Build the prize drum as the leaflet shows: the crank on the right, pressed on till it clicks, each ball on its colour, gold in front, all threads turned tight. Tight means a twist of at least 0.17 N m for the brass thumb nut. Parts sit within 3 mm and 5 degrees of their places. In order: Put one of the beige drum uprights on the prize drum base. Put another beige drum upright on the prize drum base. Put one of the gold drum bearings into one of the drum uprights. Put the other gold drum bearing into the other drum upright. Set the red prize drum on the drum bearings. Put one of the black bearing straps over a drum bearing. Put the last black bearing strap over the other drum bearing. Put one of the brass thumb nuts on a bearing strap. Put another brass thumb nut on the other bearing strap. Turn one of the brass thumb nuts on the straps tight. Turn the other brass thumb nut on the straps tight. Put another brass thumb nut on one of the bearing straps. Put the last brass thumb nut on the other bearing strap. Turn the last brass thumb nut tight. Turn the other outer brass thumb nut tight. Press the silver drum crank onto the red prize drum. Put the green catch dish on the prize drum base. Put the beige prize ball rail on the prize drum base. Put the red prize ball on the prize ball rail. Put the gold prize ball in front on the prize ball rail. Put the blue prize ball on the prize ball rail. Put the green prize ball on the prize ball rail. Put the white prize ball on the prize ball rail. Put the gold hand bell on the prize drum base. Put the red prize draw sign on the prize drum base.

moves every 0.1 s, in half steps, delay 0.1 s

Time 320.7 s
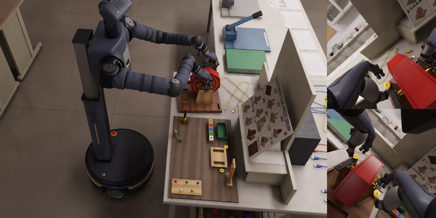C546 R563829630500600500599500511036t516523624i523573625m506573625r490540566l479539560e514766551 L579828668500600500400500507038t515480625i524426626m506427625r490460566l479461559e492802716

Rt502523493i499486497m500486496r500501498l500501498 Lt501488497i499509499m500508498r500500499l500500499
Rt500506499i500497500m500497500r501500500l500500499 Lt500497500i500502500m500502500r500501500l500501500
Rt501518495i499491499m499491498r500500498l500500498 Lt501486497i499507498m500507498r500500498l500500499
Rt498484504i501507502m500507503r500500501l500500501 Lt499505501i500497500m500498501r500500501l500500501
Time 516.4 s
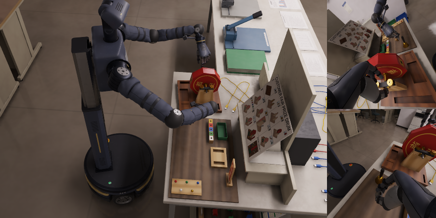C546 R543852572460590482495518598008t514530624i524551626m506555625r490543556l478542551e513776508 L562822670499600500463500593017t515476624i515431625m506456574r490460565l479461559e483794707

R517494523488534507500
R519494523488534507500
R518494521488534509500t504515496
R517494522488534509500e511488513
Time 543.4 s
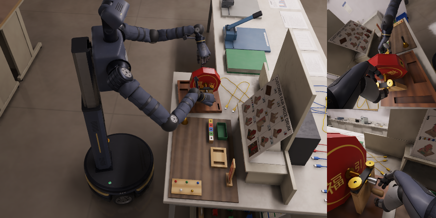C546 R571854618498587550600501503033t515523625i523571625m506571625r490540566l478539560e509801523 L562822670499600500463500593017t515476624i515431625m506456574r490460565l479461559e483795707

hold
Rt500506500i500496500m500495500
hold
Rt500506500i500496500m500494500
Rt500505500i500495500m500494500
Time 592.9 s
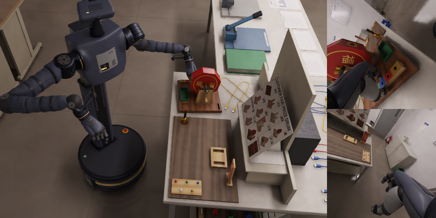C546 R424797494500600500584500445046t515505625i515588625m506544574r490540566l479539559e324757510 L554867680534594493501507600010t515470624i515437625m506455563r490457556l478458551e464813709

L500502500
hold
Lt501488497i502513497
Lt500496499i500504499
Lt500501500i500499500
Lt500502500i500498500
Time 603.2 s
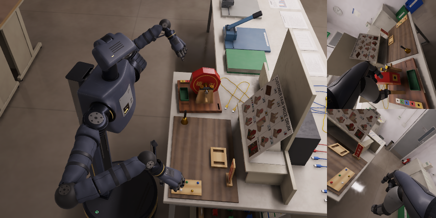C546 R511797431500600500600500493046t515505625i515588625m506544574r490540566l479539559e415757396 L528800659532594511452507587020t515478624i515429626m506457574r490460566l479461559e440793653

hold
hold
Lt500503501i500497501
Lt499512502i499486502
Lt500523501i500475500
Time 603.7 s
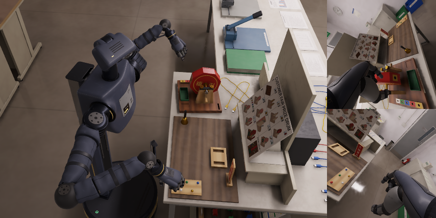C546 R511797431500600500600500493046t515505625i515588625m506544574r490540566l479539559e415757396 L528800659532594511452507588023t515479625i515426626m506457574r490460566l479461559e440793653

Lt500529498i500472497
Lt501523496i501480496
Lt500513497
hold
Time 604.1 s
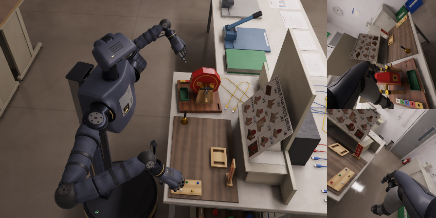C546 R511797431500600500600500493046t515505625i515588625m506544574r490540566l479539559e415757396 L528800659532594511452507588068t515509624i515396624m506457574r490460566l479461559e440793653

Li500499500
hold
hold
L503504484t500498501i499507502
L505510466499498503500t500490502i499512502
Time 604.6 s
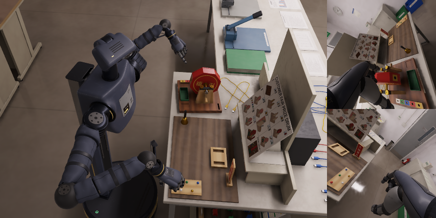C546 R511797431500600500600500493046t515505625i515588625m506544574r490540566l479539559e415757396 L528800659532594511452507587072t515512623i515394624m506457574r490460566l479461559e440794653

L509518443498498507500t500489501i500512501
L514524422496498508500t500487501i500512496
L515528409496498508500i500510490
L515530403495498510500i501513483
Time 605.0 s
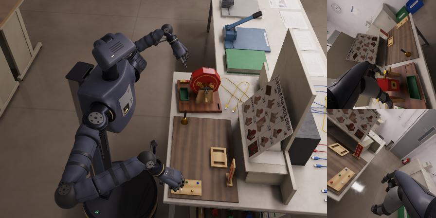C546 R511797431500600500600500493046t515505625i515588625m506544574r490540566l479539559e415757396 L530804647528595510450506587053t515501626i515409625m506457574r490460566l479461559e440795652

L517530402495496510500t500499497i501510486
L517530402495496508500t501495493i502510492e515496507
L514530401495498508500t501490486i502510498
L512530400496498508500t501489484i501505500
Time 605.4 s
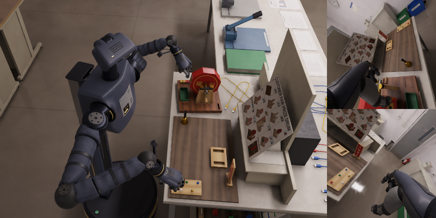C546 R511797431500600500600500493046t515505625i515588625m506544574r490540566l479539559e415757396 L534811625521598508448504585039t515495623i516424608m506457574r490460566l479461559e442795653

L507526399496496508500t500490488i500505500
L503524399496496506500t501491494
L500522397496498506500t501490498
L499522398496498506500t500498499i500503499
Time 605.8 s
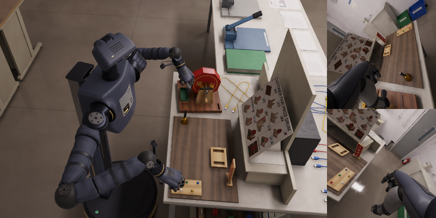C546 R511797431500600500600500493046t515505625i515588625m506544574r490540566l479539559e415757396 L535817603514599506446503584022t516481607i517432608m506457574r490460566l479461559e450794656

L499522398496498506500t500491497i502512495m500500498r500499498l500500498
L499522400496498508500t500498500i500500501m500500501r500499500l500501500
L501518410496498506500i500497501m500500501r500500501l500500501e597464509
L501516423497498503500t501501501e593460504
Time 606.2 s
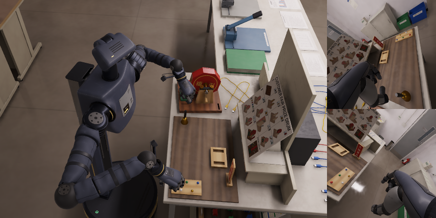C546 R511797431500600500600500493046t515505625i515588625m506544574r490540566l479539559e415757396 L535823580508600504444502583009t517472605i518439605m506457573r490459565l479461558e468790658

L500516430498498505500
L499516434498498505500e571516472
L502516435497498503500e549558454
L500516432497498503500
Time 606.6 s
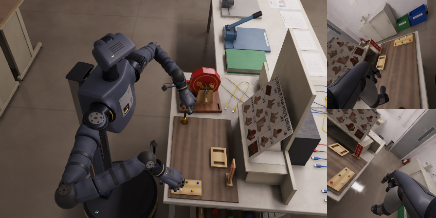C546 R511797431500600500600500493046t515505625i515588625m506544574r490540566l479539559e415757396 L534826564504600502443501582013t518473606i518433607m506457575r490460566l478461560e487787656

L500518419498498505500
L499520404496498508500
L498522396496498506500
L494526398498498505500
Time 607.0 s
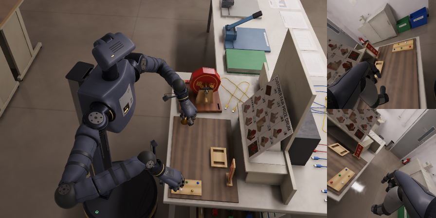C546 R511797431500600500600500493046t515505625i515588625m506544574r490540566l479539559e415757396 L534830546500600500442500581013t518473606i518433607m506457575r490460566l478461560e496807638

L488532404
L483538408
L479544410
L475548409
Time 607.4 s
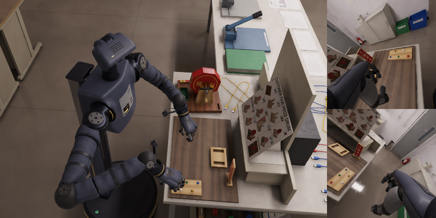C546 R511797431500600500600500493046t515505625i515588625m506544574r490540566l479539559e415757396 L532838524497600499441499581013t518473606i518433607m506457575r490460566l478461560e501820616

L475548409499500498500
L476548411
L474548412499500498500
L474548414500500496500
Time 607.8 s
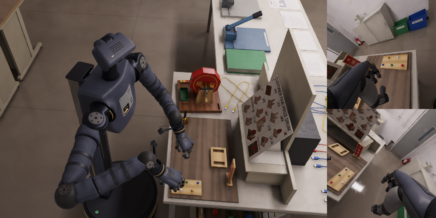C546 R511797431500600500600500493046t515505625i515588625m506544574r490540566l479539559e415757396 L527848504498600500441499581013t518473606i518433607m506457575r490460566l478461560e499827598

L476546417
L479542425
L484532444
L489522464
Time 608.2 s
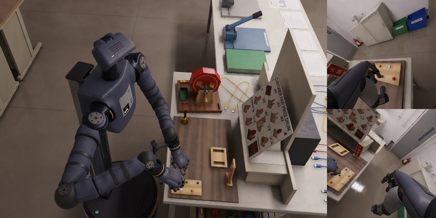C546 R511797431500600500600500493046t515505625i515588625m506544574r490540566l479539559e415757396 L521858485500600500441499581013t518473606i518433607m506457575r490460566l478461560e495830582

L496510484
hold
L500500500499502498500
hold
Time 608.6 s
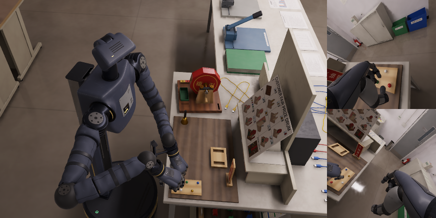C546 R511797431500600500600500493046t515505625i515588625m506544574r490540566l479539559e415757396 L520861480500600500441500581013t518473606i518433607m506457575r490460566l478461560e494831578

L500500500500500500500
hold
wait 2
L499500503
hold
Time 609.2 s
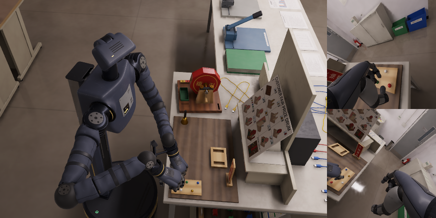C546 R511797431500600500600500493046t515505625i515588625m506544574r490540566l479539559e415757396 L520861480500600500442500581013t518473606i518433607m506457575r490460566l478461560e494831578

hold
hold
L501510502
L501522502
L500536500
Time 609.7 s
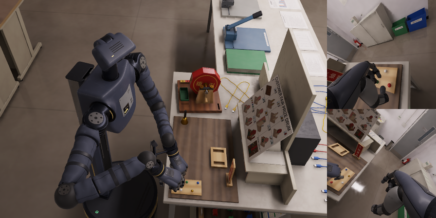C546 R511797431500600500600500493046t515505625i515588625m506544574r490540566l479539559e415757396 L520862481500600500442500581013t518473606i518433607m506457575r490460566l478461560e494831578

L502546499
L500546500
L500538500
L500524500
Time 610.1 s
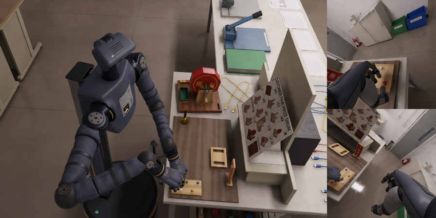C546 R511797431500600500600500493046t515505625i515588625m506544574r490540566l479539559e415757396 L520871481500600500442500581013t518473606i518433607m506457575r490460566l478461560e491832579

L501514502
hold
hold
hold
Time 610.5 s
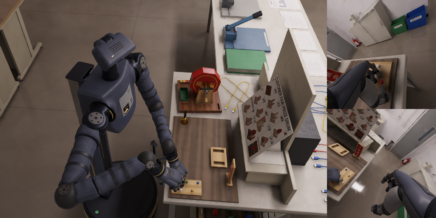C546 R511797431500600500600500493046t515505625i515588625m506544574r490540566l479539559e415757396 L520875481500600500442500581013t518473606i518433607m506457575r490460566l478461560e491832579

L500500500t500495500i500504500
hold
Li500504500
Lt500498500i500504501
Li500504501
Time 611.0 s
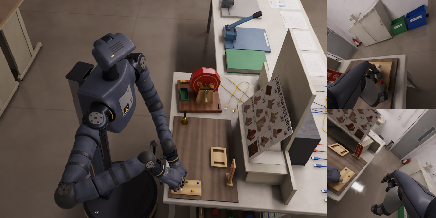C546 R511797431500600500600500493046t515505625i515588625m506544574r490540566l479539559e415757396 L520875481500600500442500581007t518469606i518437607m506457575r490460566l478461560e491832579

Lt500498500i501504500
Lt500497500i501505500
Lt500497500i500503500
Lt500500499i500501499m500500499r500500499l500500499
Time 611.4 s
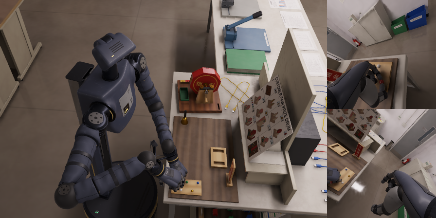C546 R511797431500600500600500493046t515505625i515588625m506544574r490540566l479539559e415757396 L520875480500600500442500581003t517467607i519441608m506457575r490460566l478461560e491832579

Lt500498498i500503498m500500497r500500497l500500498
Ll501500497
Lt501497499i501504499m500500497r500500497
Lt501497499m500500497r500500497l501499497
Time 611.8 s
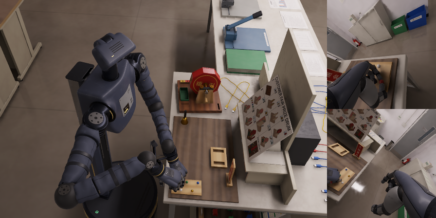C546 R511797431500600500600500493046t515505625i515588625m506544574r490540566l479539559e415757396 L520875480500600500442500581002t517466606i518442607m506457572r490460564l479461558e491832579

Lm500500497r500500497
Lt500497499m500500497r500500497l500500498
L500498500m500500497r500500497l500500498
L500492500
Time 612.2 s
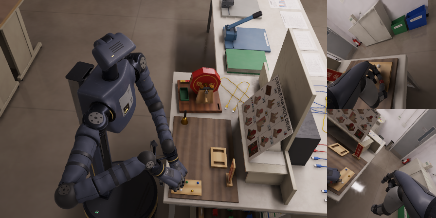C546 R511797431500600500600500493046t515505625i515588625m506544574r490540566l479539559e415757396 L520875481500600500442500581002t518466606i519442608m507456568r490460560l479460555e491832579

L500476500i500504498m500500497r500499498l500499498
L503452501
L508432505e525492499
L519416510m500499499r500498499
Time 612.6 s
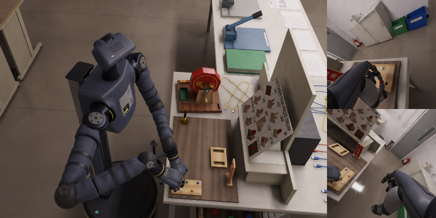C546 R511797431500600500600500493046t515505625i515588625m506544574r490540566l479539559e415757396 L521865481500600500441500581002t518466606i518442608m507456565r490459558l478459553e493831579

L532410518
L543410525
L550412526501500502500
L552414530e558466508
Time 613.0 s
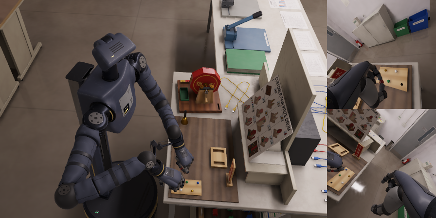C546 R511797431500600500600500493046t515505625i515588625m506544574r490540566l479539559e415757396 L528848485500600500441500581002t518466606i518442608m507456564r490458557l478459552e500828579

L545424541e555466522
L535442555e537476537
L521462573501500497500
L508482591
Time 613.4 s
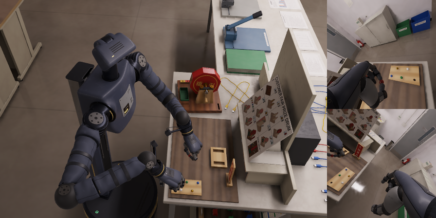C546 R511797431500600500600501493046t515505625i515588625m506544574r490540566l479539559e415757396 L537833496500600500441500581002t518466606i518442608m507456564r490458557l478459552e510822584

L500494603503502497500
L497498608503502497500
L497500608503502497500
L498502605
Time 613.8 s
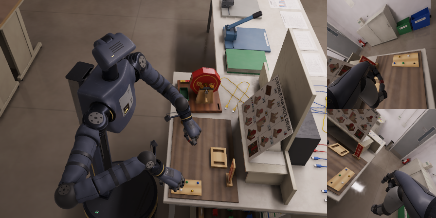C546 R511797431500600500600500493046t515505625i515588625m506544574r490540566l479539559e415757396 L537831519503600501442501582002t518466606i518442608m507456564r490458557l478459552e508820604

L498500605503500497500
L497500606503500497500
L497500608503502497500
L497502608503502497500
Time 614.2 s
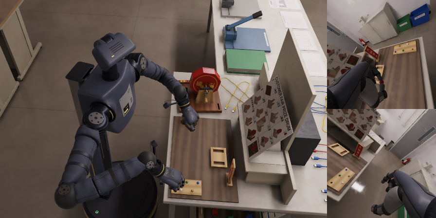C546 R511797431500600500600500493046t515505625i515588625m506544574r490540566l479539559e415757396 L537831542506600503443501582002t518466606i518442608m507456564r490458557l478459552e500813629

L499500601
L498500588504500499500
L498500580503500497500e459390575
L498500569e466392557
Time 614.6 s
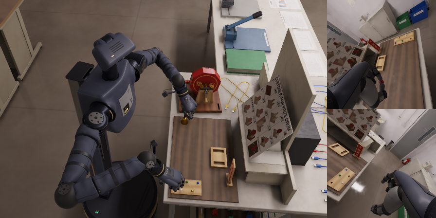C546 R511797431500600500600500493046t515505625i515588625m506544574r490540566l479539559e415757396 L536831563508600505443501582002t518466606i518442608m507456564r490458557l478459552e489792653

L497500556502500499500e466426536
L499500549502502499500e451480518
L499500549e433520508
L499502566501500497500e410532504
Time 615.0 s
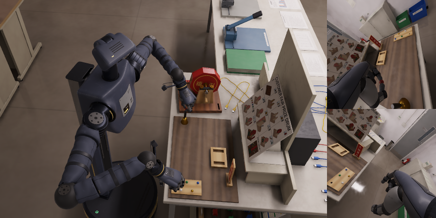C546 R511797431500600500600500493046t515505625i515588625m506544574r490540566l479539559e415757396 L536831576509599505444501583002t518466606i518442608m507456564r490458557l478459552e480777662

L497500591503500497500e390532498
L497500606505500496500e383546484
L498500610505500496500e394562467
L497500608503500497500e416562458
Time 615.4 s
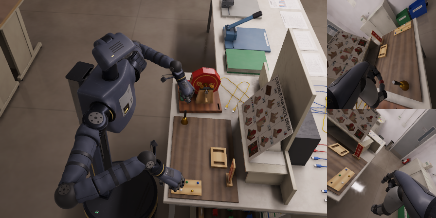C546 R511797431500600500600500493046t515505625i515588625m506544574r490540566l479539559e415757396 L535831596512599507444501583002t518466606i518442608m507456564r490458557l478459552e457785660

L498500605503502497500e439542467
L498500605e459534470
L499500607504502499500e473524478
L499500607505502496500e482504492
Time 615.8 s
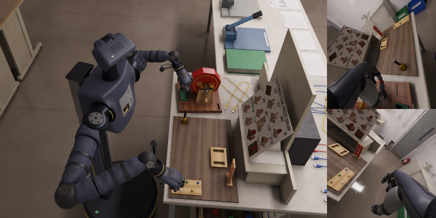C546 R511797431500600500600500493046t515505625i515588625m506544574r490540566l479539559e415757396 L534831620515599508445501584002t518466606i518442608m507456564r490458557l478459552e441796653

L498502605
L497502606503500497500
L499500607503500497500
L498500605503500497500
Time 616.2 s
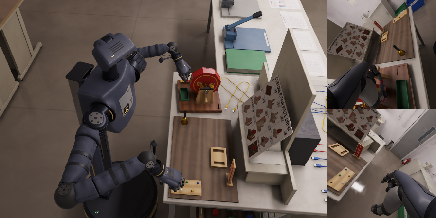C546 R511797431500600500600500493046t515505625i515588625m506544574r490540566l479539559e415757396 L534831644518598510446501584002t518466606i518442608m507456564r490458557l478459552e438796651

L498500605503502497500
L500502603503502497500
L502506597505500496500
L509524582506500498500
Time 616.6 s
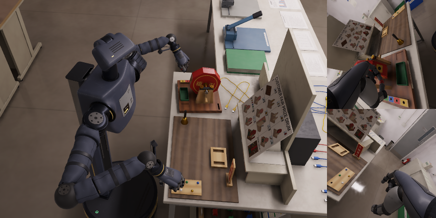C546 R511797431500600500600500493046t515505625i515588625m506544574r490540566l479539559e415757396 L534831667521597511447502585002t518466606i518442608m507456564r490458557l478459552e442794653

L518546560506502498500e533496509
L530570536505502496500e535508502
L536588517505500496500e538522494
L539592507505500496500e541528489
